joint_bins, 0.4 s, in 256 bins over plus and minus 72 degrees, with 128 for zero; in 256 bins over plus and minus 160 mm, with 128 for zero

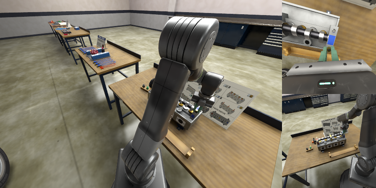R joints 46 28 90 0 62 168, 331 -369 198, 0 0 -100, -56 -83 0, 13. Torso joints 453. Base. Camera -85 -3 703, 75 -1 -66, -2 -100 0

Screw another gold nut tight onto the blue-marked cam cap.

128 128 128 128 128 130 65 128 128 128 128
